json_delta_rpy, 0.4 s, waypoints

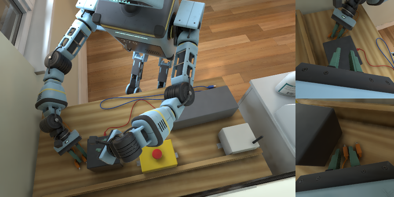R 733 -46 25, 33 67 -67, 89 -45 -1, 24. L 680 74 168, 1 -67 -74, -100 2 -3, 25. Base. Camera 791 357 869, -46 -23 -86, -35 93 -6

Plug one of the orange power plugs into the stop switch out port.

{"right": {"position": {"x": 0.2, "y": 0.1, "z": -15.7}}, "base": {"forward": 0.0, "left": 0.1, "turn_left": 0.0}}
